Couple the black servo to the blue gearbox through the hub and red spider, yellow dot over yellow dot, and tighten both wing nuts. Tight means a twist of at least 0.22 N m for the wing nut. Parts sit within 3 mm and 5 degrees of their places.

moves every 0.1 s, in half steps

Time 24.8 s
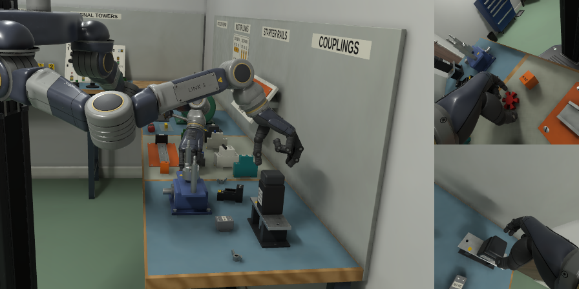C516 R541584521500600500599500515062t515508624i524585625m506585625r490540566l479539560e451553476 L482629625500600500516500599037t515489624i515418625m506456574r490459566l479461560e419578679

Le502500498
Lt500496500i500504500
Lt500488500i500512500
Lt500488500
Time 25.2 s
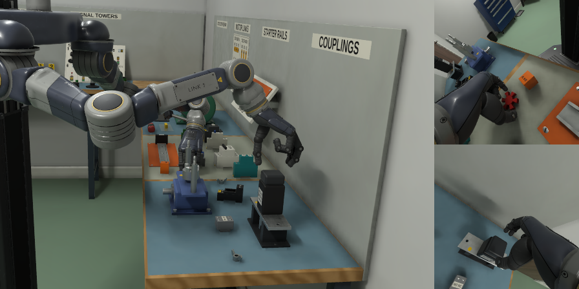C516 R541584521500600500599500515062t515508624i524585625m506585625r490540566l479539560e451553476 L482629625500600500516500599031t515485624i515422625m506456574r490459566l479461560e419578679

Lt500499500i500501500
Lt501497499i501505499m500500499r500500499l500500499
Lt501490498i501511498m500500497r500500497l501500497
Lt501484497i501516497
Lm500500497r500500497l501499497
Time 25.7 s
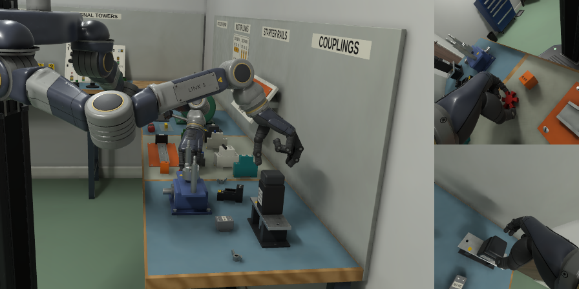C516 R541584521500600500599500515062t515508624i524585625m506585625r490540566l479539560e451553476 L482629625500600500516500599026t515482624i515426625m506456572r490459565l479461558e419578679

Lt501482497i502517497m500500497r500500497l501499497
Lm500500497r500500497
Lm500500497r500500497l500500498
L498494498i502517496m500500497r500500497l500500498
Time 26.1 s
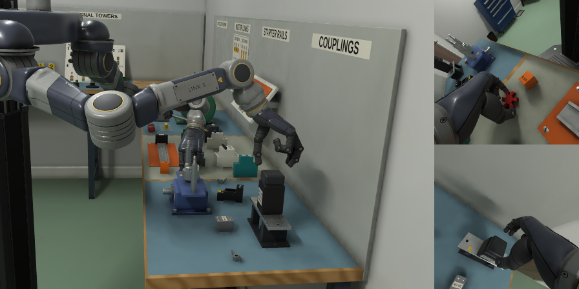C516 R541584521500600500599500515062t515508624i524585625m506585625r490540566l479539560e451553476 L482629625500600500516500599025t515481624i515426625m506456568r490460561l479460554e419578679

L498472500
L498446500m500500497r500499497l500499498
L498420500e514466516
L498400498e518456518
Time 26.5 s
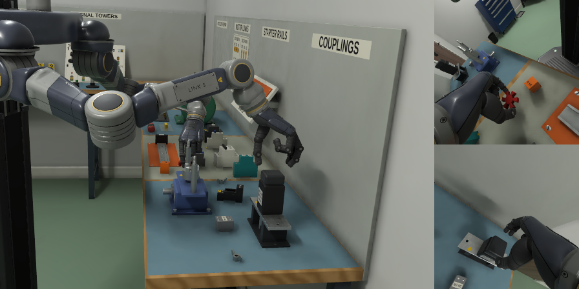C516 R541584521500600500599500515062t515508624i524585625m506585625r490540566l479539560e451553476 L482621625500600500516500599025t515481624i515426625m506456565r490459558l479460552e420573681

L499394492m500499498r499499499l500499499e524452517
L500396484500498500500e528452514
L502402468500494500500e537454507
L503410448500492500500r500499499e546458500
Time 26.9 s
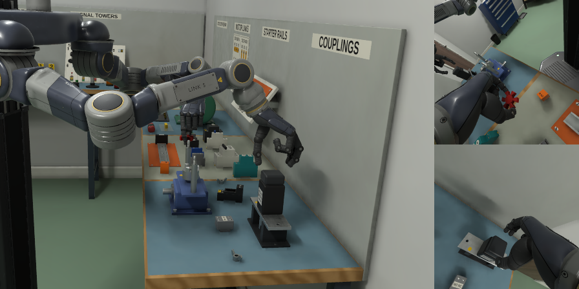C516 R541584521500600500599500515062t515508624i524585625m506585625r490540566l479539560e451553476 L482595621501600500514500599026t515481624i515426625m506455563r490458557l478458551e426563684

L505430426500490500500e555464493
L507448410500488500500e565472484
L511466401498486500500e567474478
L511478397498486500500e573476469
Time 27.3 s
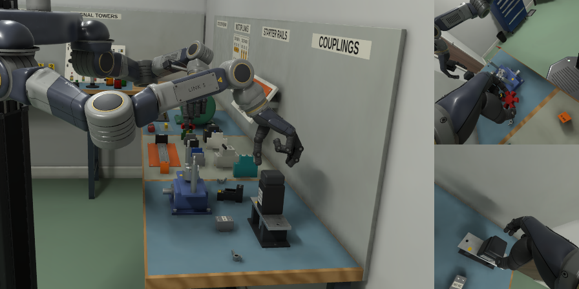C516 R541584521500600500599500515062t515508624i524585625m506585625r490540566l479539560e451553476 L484583603500600500506500600026t515481624i515426625m506455563r490457556l478458551e439556682

L509484396500486500500e573474465
L509486396500484500500e574474457
L510488394498484500500e573472451
L509490396498484500500
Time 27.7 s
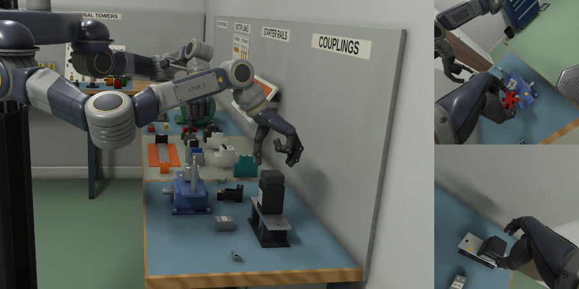C516 R541584521500600500599500515062t515508624i524585625m506585625r490540566l479539560e451553476 L487581583500600501496499600026t515481624i515426625m506455563r490457556l478458551e455549672

L511500401500486498500
L510516408500486498500
L506542436e533508460
L502562466498494500500e513522479
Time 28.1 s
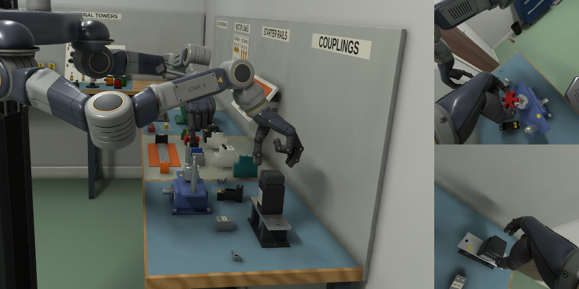C516 R541584521500600500599500515062t515508624i524585625m506585625r490540566l479539560e451553476 L489584561500600501486499599026t515481624i515426625m506455563r490457556l478458551e467547660

L500564488
L498552498
L498528502
L498508502500500498500
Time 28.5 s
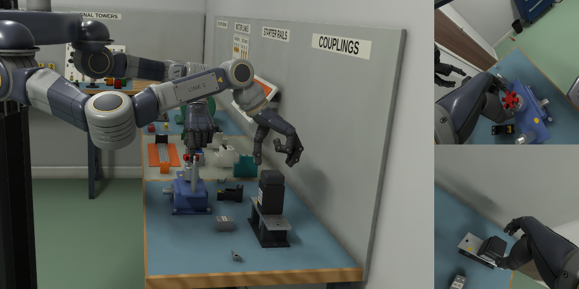C516 R541584521500600500599500515062t515508624i524585625m506585625r490540566l479539560e451553475 L489595560499600500484500599026t515481624i515426625m506455563r490457556l478458551e467552660

L498500500
hold
hold
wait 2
L498508502500498500500
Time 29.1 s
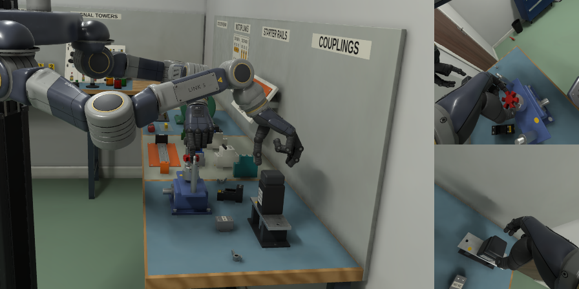C516 R541584521500600500599500515062t515508624i524585625m506585625r490540566l479539560e451553476 L489595560500600500484500599026t515481624i515426625m506455563r490457556l478458551e467552660

L498518502498498502500
L498522502498498502500
L498522502
L498520500
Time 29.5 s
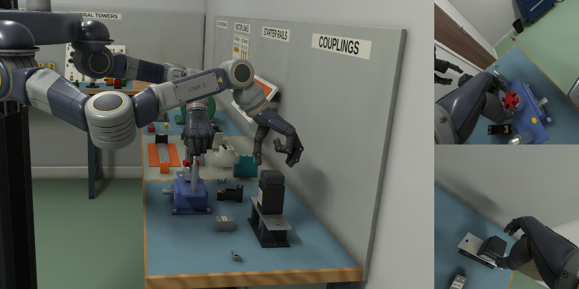C516 R541584521500600500599500515062t515508624i524585625m506585625r490540566l479539560e451553476 L489599560499600499483501599026t515481624i515426625m506455563r490457556l478458551e465556660

L498518500
L498510500
hold
hold
hold
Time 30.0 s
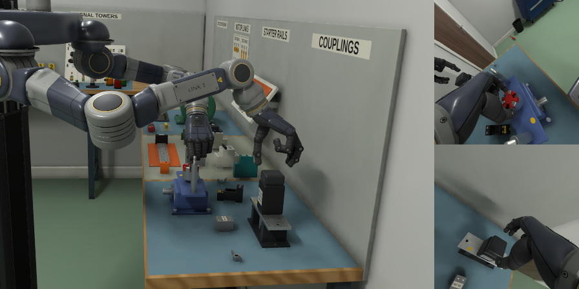C516 R541584521500600500599500515062t515508624i524585625m506585625r490540566l479539560e451553476 L489602560499600499483501599025t515481624i515426625m506455563r490457556l478458551e465557660

hold
L498502502
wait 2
R498512502500498500500 Lt500487498i501513498
R500528502 Lt500496499i500505499
R500534500 Lt500501500i500499500
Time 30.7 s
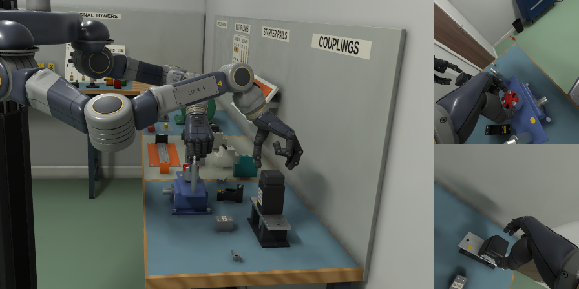C516 R541586521500600500599500516062t515508624i524585625m506585625r490540566l479539560e451555476 L489602560499600499483501599026t515481624i515426625m506455563r490457556l478458551e465557660

R498532500 Lt500502500i500498500
R496528499 Lt500503500i500497500
R496524501 Lt500504500i500497500
R498514500e498502500 Lt500504500i500496500m500501505r500500503l500500503
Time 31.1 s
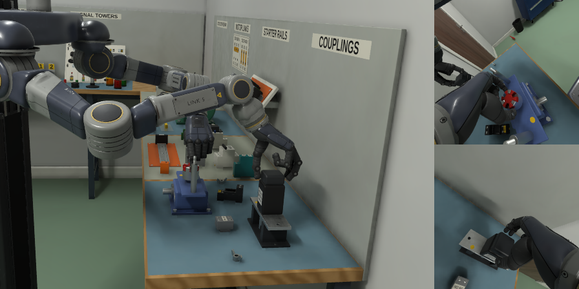C516 R541593521500600500599500516062t515508624i524585625m506585625r490540566l479539560e450559476 L489603560499600499483500599030t515484624i515423625m506455563r490457556l478458551e465557660

R498504500 Lm500502507r500501504l500501503
Li500499500m500502508r500502507l501502506
Rt500505500i500496500m501496500 Lm500500506r500501504l500501504
Rt500512500i500488500m501488500 Lm500499504r500499503l500500503
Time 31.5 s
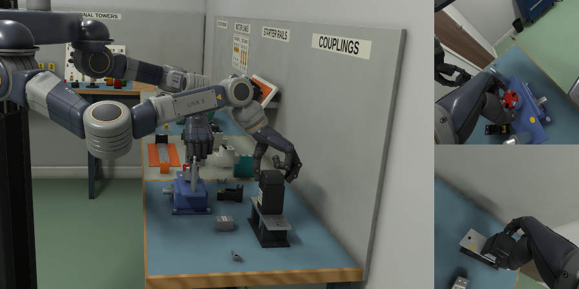C516 R541594521500600500599500516061t515509624i524585625m506584625r490540566l479539560e450558475 L489603560499600499483501599033t515487624i515420625m506457571r490459562l479460556e465557660

Rt500512500i500488500m500488500 Lr500500502l500500502
Rt500511500i500488500m500488500 Lm500500502r500500502
Rt500505499i500500499m500500499 Lm500500501
Rt501516497i499495498m500495497r500500497l500500498 Lr500501501l500500501
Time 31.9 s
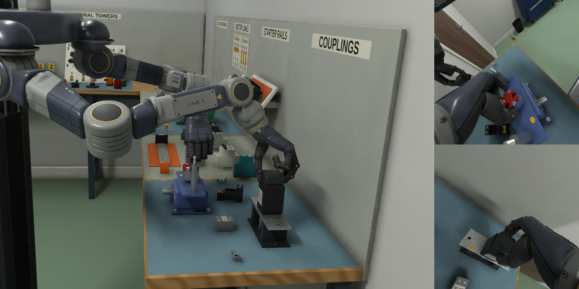C516 R541594521500600500599500516047t515514625i524576625m507576626r490540566l479539560e450558475 L489603560499600499483501599034t515487624i515420625m506457574r490459565l478460558e465557660

Rt502527494i498490498m499490496 Lr500501501
Rt502528493i498488498m499488496l501500497
Rt502530493i499485498m499485496r500500497 L498494500r500500501l501501501
Ri499485497l501501498 L498474500e506480499
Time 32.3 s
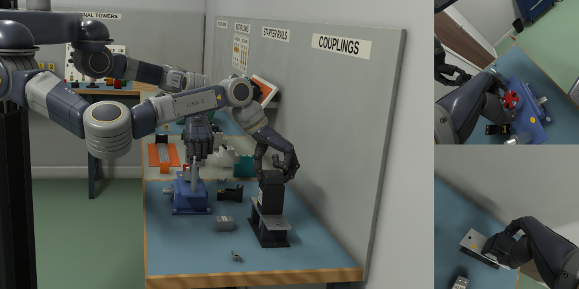C516 R541594522500600500599500516044t515517624i523576625m506576625r491540563l479539557e450558475 L489602560499600499483501599034t515487624i515420625m506457574r490460566l478460559e465557660

Rr500500497l500500498 L500450502t500496500i500504500
Rm500486496r499500497l500500498 L504428515500498500500t500488500i500512500
L512424530500494500500i500512500
R498498500500500498500r500501497l500501498 L525462556500490500500t500498500i500502500e476482533
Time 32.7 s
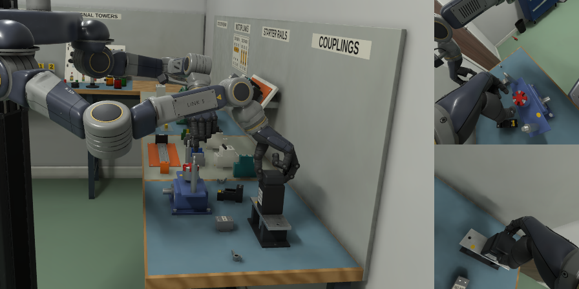C516 R541594521500600500599500516044t515516624i524575625m506575625r490540559l479540554e450558475 L492587565500600499480501598019t515477624i515430626m506457574r490460566l479461560e465550662

L537508575502488500500t501497499i501504499r500500499l500500499
L538538579502486500500t500501499i500500499
Rr500501498l500501498 L536550577500486500500t500498500i500504500r500501500l500499500
L537554575500486500500t500498501r500500501l500500501e456532529
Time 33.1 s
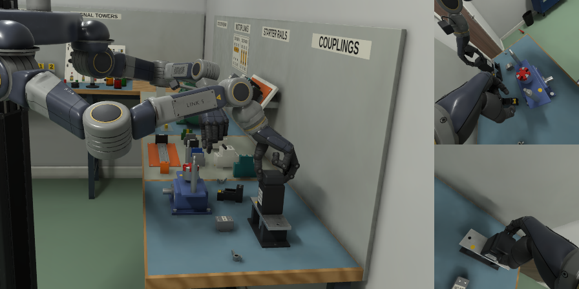C516 R541594521500600500599500516044t515516624i524575625m507575625r490542557l478541552e450559475 L500596582499600499470501595018t515477624i515431625m506457574r490460566l479461559e455555671

L537554575500488500500e458526525
Rr499501499 L537552575500488498500t500498500i500502500
L535554575502486498500t501491498i501510498m500500498r500500498l500500498
L535554573502486500500t500499500i499500500m499500500r500500499l500500499
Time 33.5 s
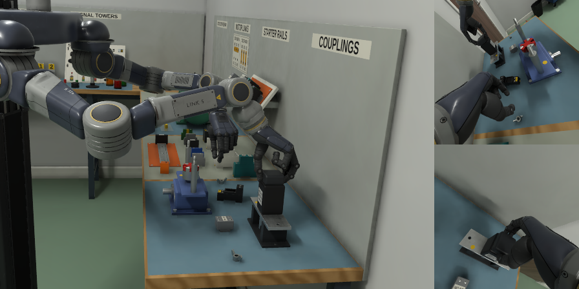C516 R541594521500600500599500516044t515516624i524575625m507575625r490542556l478541551e450559475 L508607597500600500462500592013t515473624i516435625m506457574r490460566l478461560e446561676

L532554567500488500500m500500501e477524505
L520552545m500500501r500500501
L507546521502496498500
L501526504i500499500
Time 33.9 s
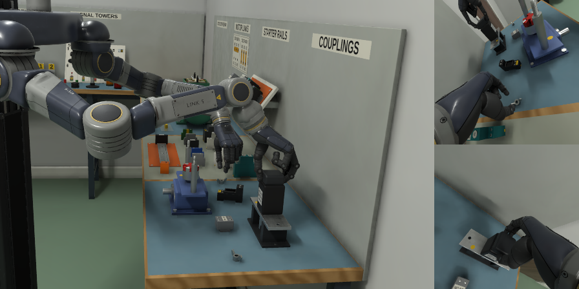C516 R541594522500600500599500516044t515516624i524575625m507575625r490542556l478541551e450559475 L513619607500600500456500590014t515474624i515434625m506456574r490460566l478461559e441567677

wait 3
L498498500
hold
hold
R498490500
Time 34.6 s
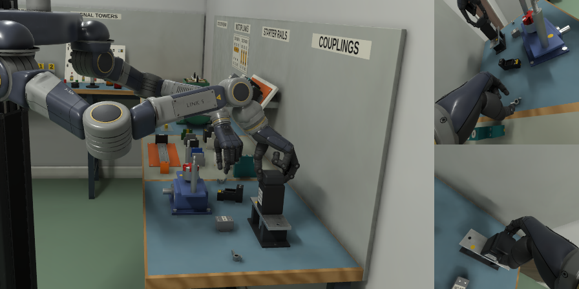C516 R541594522500600500599500516044t515516624i524575625m507575625r490542556l478541551e450559475 L513619607500600500456500590014t515474624i515433625m506456574r490460566l478461559e441567677

R498478500
R498456500
R494432503
R485410508
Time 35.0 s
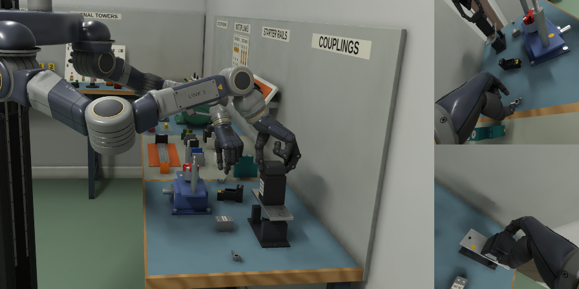C516 R541586522500600500599500516044t515516625i524575625m507576625r490542556l478541551e450556475 L513619607500600500456500590014t515474624i515433625m506456574r490460566l478461559e441567677

R474408515e508454499
R462416525e504458497
R449430536e502472498
R438442544e500482498
